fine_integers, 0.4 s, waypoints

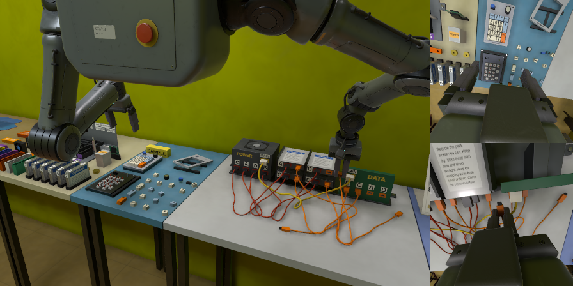R 473 -412 113, 21 1 -98, 6 -100 0, 13. L 305 350 223, 26 0 -97, 0 -100 0, 94. Base. Camera -579 -399 593, 85 37 -36, 40 -92 1
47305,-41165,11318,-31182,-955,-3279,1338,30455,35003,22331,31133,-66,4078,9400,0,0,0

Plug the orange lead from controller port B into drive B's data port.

47976,-37712,9805,-31267,-4,-3315,36,30465,34985,22335,31129,-69,4085,9400,-10,-1,-4
